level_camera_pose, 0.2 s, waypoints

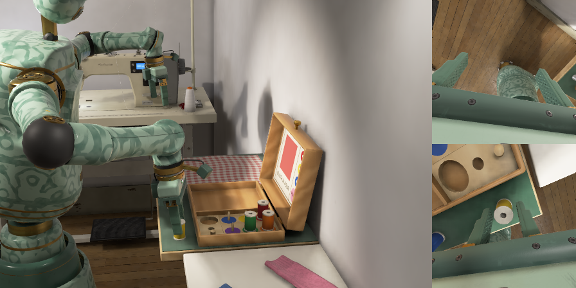R -86 583 1115, 13 99 -1, -6 0 -100, 40. L -201 474 1864, 9 99 5, 43 1 -90, 110. Base. Camera 619, 0 33 94, 100 0 0
R479646529513599499494500400040 L450618716509599505543501410110 B500500500

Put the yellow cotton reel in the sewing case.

R478644529513599499494500400022 L450618716508600504544500410110
